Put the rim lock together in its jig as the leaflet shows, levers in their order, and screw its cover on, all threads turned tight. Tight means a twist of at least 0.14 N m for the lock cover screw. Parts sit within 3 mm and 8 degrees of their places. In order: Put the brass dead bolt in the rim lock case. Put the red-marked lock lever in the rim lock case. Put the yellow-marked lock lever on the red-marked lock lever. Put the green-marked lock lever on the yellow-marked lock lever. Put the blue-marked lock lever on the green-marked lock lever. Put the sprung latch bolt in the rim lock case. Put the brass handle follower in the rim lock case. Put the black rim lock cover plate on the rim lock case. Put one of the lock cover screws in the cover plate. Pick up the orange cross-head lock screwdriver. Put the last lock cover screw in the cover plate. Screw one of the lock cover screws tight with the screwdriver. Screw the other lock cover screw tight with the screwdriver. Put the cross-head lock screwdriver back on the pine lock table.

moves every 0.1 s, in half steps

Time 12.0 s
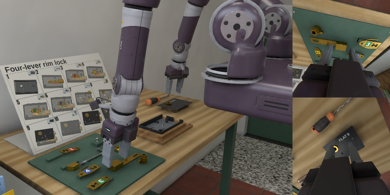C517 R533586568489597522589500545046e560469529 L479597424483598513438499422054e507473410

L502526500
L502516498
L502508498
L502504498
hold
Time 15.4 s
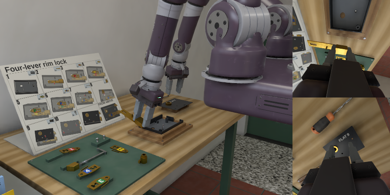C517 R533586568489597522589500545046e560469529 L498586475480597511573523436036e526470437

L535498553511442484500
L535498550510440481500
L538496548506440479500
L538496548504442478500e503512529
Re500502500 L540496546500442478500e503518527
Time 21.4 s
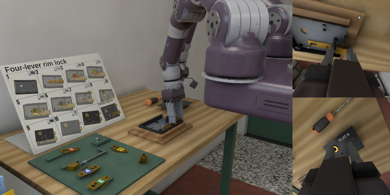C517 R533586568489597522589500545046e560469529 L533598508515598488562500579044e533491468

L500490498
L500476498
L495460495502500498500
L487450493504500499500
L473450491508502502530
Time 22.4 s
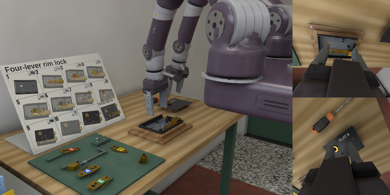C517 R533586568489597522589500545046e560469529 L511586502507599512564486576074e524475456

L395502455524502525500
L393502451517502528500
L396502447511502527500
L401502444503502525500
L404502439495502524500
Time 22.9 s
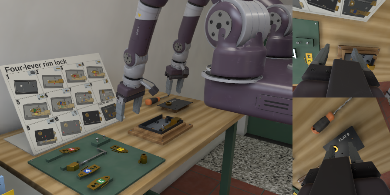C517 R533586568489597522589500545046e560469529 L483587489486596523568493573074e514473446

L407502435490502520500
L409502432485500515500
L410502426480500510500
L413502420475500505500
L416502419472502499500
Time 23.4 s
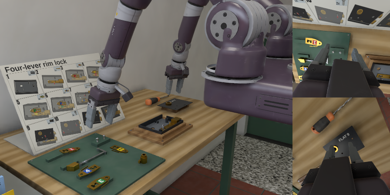C517 R533586568489597522589500545046e560469529 L461587472477597510569509572074e504475439

L422504418473502493500
L432510420476500487500
L443516428480500486500
L456520441486500487500
L470522456490500490500
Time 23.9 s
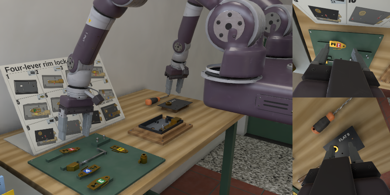C517 R533586568489597522589500545046e560469529 L444592452489599491572514568074e490481433

L481520470493500495500
L489514482496500497500
L497508493
L500504498
hold
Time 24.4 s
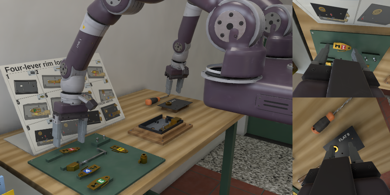C517 R533586568489597522589500545046e560469529 L441595449491599489572514568074e487486432

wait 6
L502498500
hold
hold
L502498498
hold
hold
hold
hold
hold
L504512499502500498500
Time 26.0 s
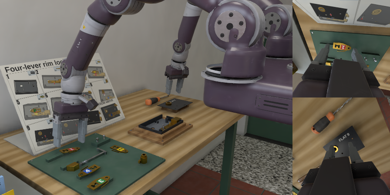C517 R533586568489597522589500545046e560469529 L441595450491599489572514568074e487486432

L504524499
L503524496502500498500
L500516498
L500508498
L502504498
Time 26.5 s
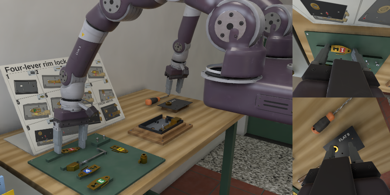C517 R533586568489597522589500545046e560469529 L442600449492599490572512568074e486490432

hold
hold
L502502498498500500460
L502502498498500500460
L502502498500500500460
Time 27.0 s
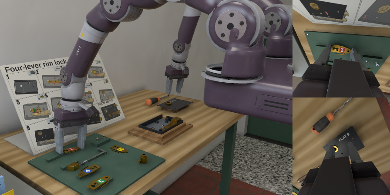C517 R533586568489597522589500545046e560469529 L442600449492599490572513568065e485491432

L502500498500500500490
L503500496500500500490
L500500498500500500490
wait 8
L502486498
L502470498500502500500
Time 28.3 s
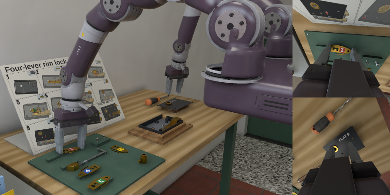C517 R533586568489597522589500545046e560469529 L442599449492599490572513568065e486490432

L504454501500506502500
L509448508502510502500
L515452517502520502500
L522464525501530504500
L530480534503542507500
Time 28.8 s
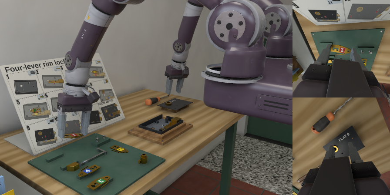C517 R533586568489597522589500545046e560469529 L445588453488599492581514556065e490479433

L537492542505552507500
L544498545507560507500
L548498548506566509500
L550498546506568509500e532486514
L554498545504566509500e530490512
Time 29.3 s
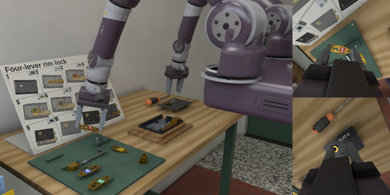C517 R533586568489597522589500545046e560469529 L456587465479598506598521506065e498474437

L557498543504566509500
L557498543502566509500
L558498540501566506500
L560498538497566507500
L563500534494566509500
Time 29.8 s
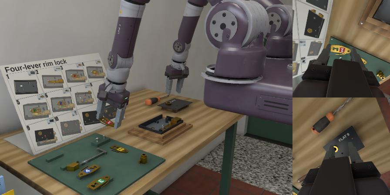C517 R533586568489597522589500545046e560469529 L471587476480596519581528449065e504470442

L567498535492566509500
L569500532491564506500
L570500530489564506500
L572500528487566504500
L572500526485566501500
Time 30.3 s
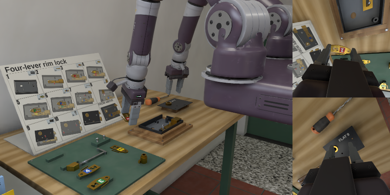C517 R533586568489597522589500545046e560469529 L488587486485597520535524409065e511467451

L573500522485566501500
L574500520484564501500
L576500517482566499500e537500540
L579502513482566497500e541506530
L581504515483564495500e546510527
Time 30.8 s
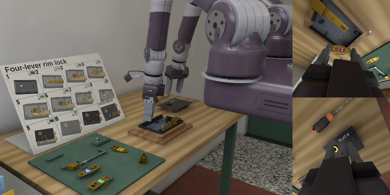C517 R533586568489597522589500545046e560469529 L505587491493599512483511402065e520465463

L571508514485558495500
L555512511487548495500
L544516506489536496500
L530516504493524497500
L518514501496514497500
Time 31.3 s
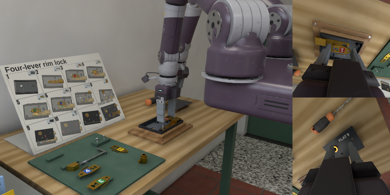C517 R533586568489597522589500545046e560469529 L522591494500600499440499420065e528469468

L509508498500508500500
L502504498
hold
hold
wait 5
L499498496
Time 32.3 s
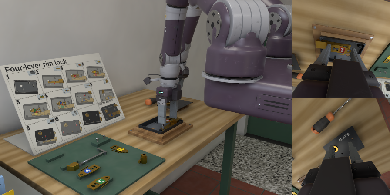C517 R533586568489597522589500545046e560469529 L523592495500600499438499422065e529471469

hold
hold
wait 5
L498500498500498500500
L496504497
L498508498
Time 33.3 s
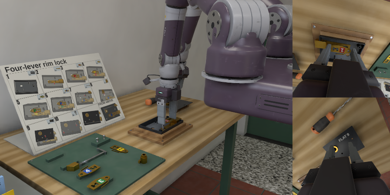C517 R533586568489597522589500545046e560469529 L522593494500600499438499421065e528471469

L500510498502500500500
L501510496
L501510496
L501510496
L500510498
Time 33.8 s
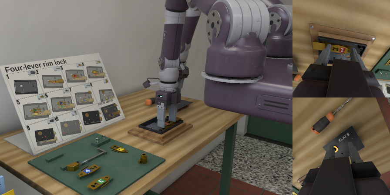C517 R533586568489597522589500545046e560469529 L522596494500600500438500421065e528474470

L500508498
L500508498
L501508496
L501508496
hold
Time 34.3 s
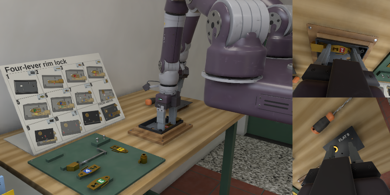C517 R533586568489597522589500545046e560469529 L522599494500600500438500421065e528476471

hold
L500498498500500500510
L500498498500500500506
hold
hold
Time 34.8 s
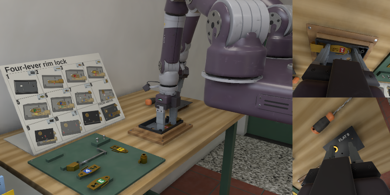C517 R533586568489597522589500545046e560469529 L522599494500600500438500421071e528476471

hold
L500488498
L501472496
L499458496500496500500
L497450495500492500503
L493452495500484500500
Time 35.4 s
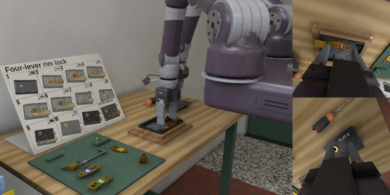C517 R533586568489597522589500545046e560469529 L522591494500600500440500420073e528470468

L489462492502474500500
L486478489502460500500
L482492488504450501500
L480500486504442501500
L477500483504438501500
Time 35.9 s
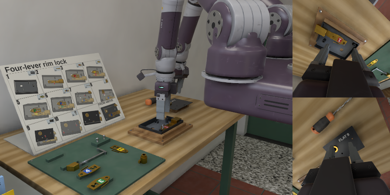C517 R533586568489597522589500545046e560469529 L518586492499600502475502403074e526465465

L477500483504434501500
L477500481504434499500
L477500481504434499500
L477500481504434499500
L477500481504434499500
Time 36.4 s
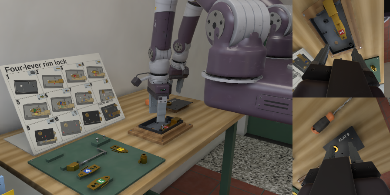C517 R533586568489597522589500545046e560469529 L511587488498600505536506407074e521464463

L477500481504434499500
L477500481505434497500
L479502480505434497500
L480502478505432497500
L478500477505434497500
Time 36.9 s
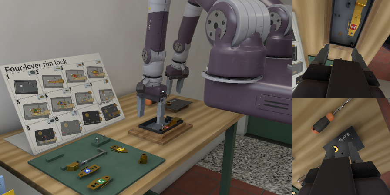C517 R533586568489597522589500545046e560469529 L505587483497600508583507445074e516464460

L477498479503434496500
L479500480503434496500
L480500478503434496500
L480500476503434496500
L480500478503434496500
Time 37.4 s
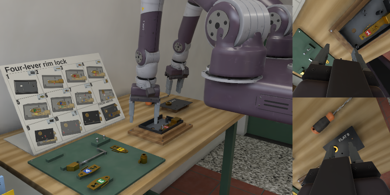C517 R533586568489597522589500545046e560469529 L499588478496600508600504504074e511464457

L480502478503434496500
L487500483502454498500
L496500489500480500500
hold
L500498498
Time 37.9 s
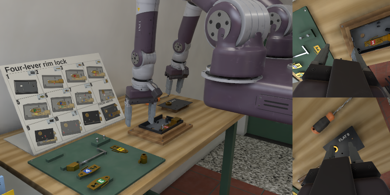C517 R533586568489597522589500545046e560469529 L496588475495600508593502537074e509464456

L500498498
hold
hold
L492498490500472498500
L485500481503446496500
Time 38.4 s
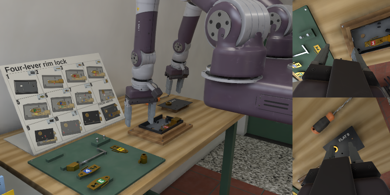C517 R533586568489597522589500545046e560469529 L495588475495600508590501544074e508464455

L482500476503434496500
L481500474501434496500
L481500474501434496500
L483502474501434496500
L483502472499434496500
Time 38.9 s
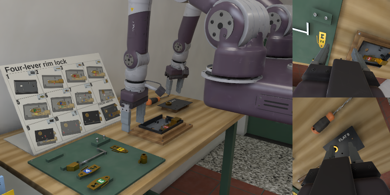C517 R533586568489597522589500545046e560469529 L490589469495600507548497587074e503464452

L483500472499434496500
L485502471499432496500
L483502472499434496500
L485502471499434496500
L485500473498434498500
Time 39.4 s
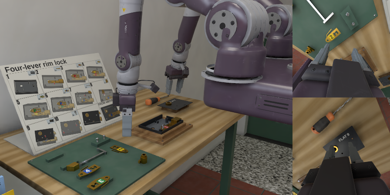C517 R533586568489597522589500545046e560469529 L485589462497600504488496599074e498464448

L485500473496434497500
L485502471496434497500
L485506471496438497500
L486512475498442498500
L490518480498452498500
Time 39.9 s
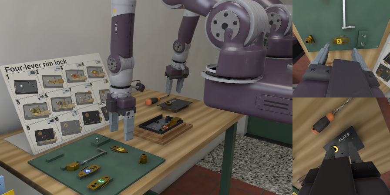C517 R533586568489597522589500545046e560469529 L481591455499600501435499576074e493466444

L493520482498464498500
L496520487498476500500
L497518493500486500500
L499512496500494500500
L500504498
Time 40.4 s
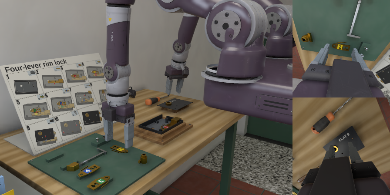C517 R533586568489597522589500545046e560469529 L480596453501600499421501561074e490470444

hold
hold
L500500498
hold
hold
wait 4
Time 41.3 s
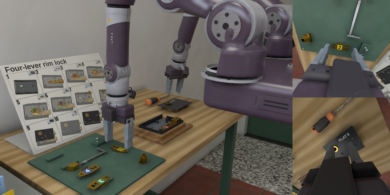C517 R533586568489597522589500545046e560469529 L480596453500600499421501561074e490471444

L504512501502498500500
L506524501
L506524499
L504518499
L502512498
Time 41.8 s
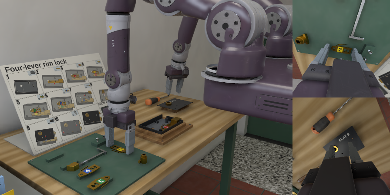C517 R533586568489597522589500545046e560469529 L480602453500600500420500560074e489475445

hold
L500502498
hold
L500502500500500500460
L500502500500500500460
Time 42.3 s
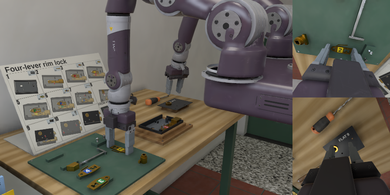C517 R533586568489597522589500545046e560469529 L480602453500600500420500560065e488476445

L500500498500500500460
L500500498500500500490
L500500498500500500490
L500500498500500500490
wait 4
L500486498
L500470500
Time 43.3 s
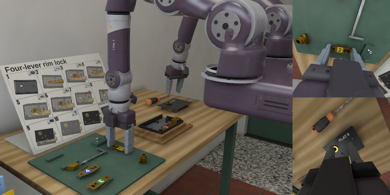C517 R533586568489597522589500545046e560469529 L480600453500600500420499560065e489475445

L503454505502504500500
L510446510502510500500
L516452521502518502500
L520466532501528504500
L528480544503538505500
